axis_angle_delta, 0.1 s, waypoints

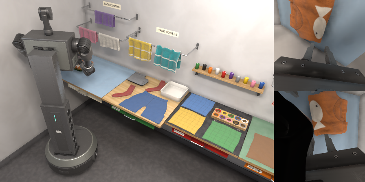R 555 0 928, 47 8 -88, 85 -33 42, 34. L 593 130 925, 47 -6 -88, -82 35 -46, 34. Base. Camera -1485 -797 2112, 80 5 -60, 9 -100 3

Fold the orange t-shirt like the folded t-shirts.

right position: -0.4 2.0 -2.0; rotation: 0.52 0.60 -0.61 3.0
left position: -0.5 1.2 -1.8; rotation: 0.85 0.51 0.11 5.5
